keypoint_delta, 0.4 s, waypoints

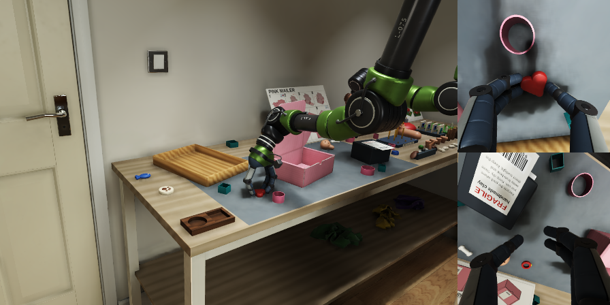R 546 348 1340, 1 100 0, -41 0 -91, 33, tips 0 -25 146, 12 24 146, -12 24 147. L 115 459 983, 0 100 0, -84 0 -55, 35, tips 0 26 146, 12 -27 147, -12 -24 147. Base. Camera 1277, 1 32 95, 100 -3 0

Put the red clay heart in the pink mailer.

R501500501500501503497501495t500500500i500500500m500499500 L500476500516500510487500490t500490497i500508498m500508498 B500500500
